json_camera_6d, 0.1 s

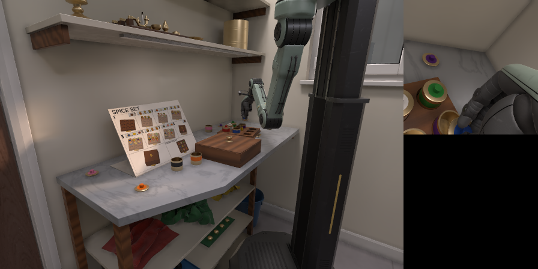R 308 -129 1523, 0 96 28, -9 -28 96, 6, tips 20 41 149, 31 65 150, 8 67 150, -14 51 68. Base. Camera 402, 0 -96 -27
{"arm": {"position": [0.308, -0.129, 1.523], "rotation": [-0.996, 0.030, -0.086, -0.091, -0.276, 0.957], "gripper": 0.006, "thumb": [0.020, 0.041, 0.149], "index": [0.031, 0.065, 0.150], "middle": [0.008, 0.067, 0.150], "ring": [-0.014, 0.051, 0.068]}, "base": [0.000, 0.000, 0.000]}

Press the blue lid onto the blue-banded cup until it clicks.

{"arm": {"position": [0.272, -0.114, 1.477], "rotation": [-0.988, 0.045, -0.145, -0.151, -0.266, 0.952], "gripper": 0.000, "thumb": [0.021, 0.053, 0.145], "index": [0.029, 0.061, 0.148], "middle": [0.008, 0.060, 0.147], "ring": [-0.014, 0.051, 0.068]}, "base": [0.000, 0.000, 0.000]}
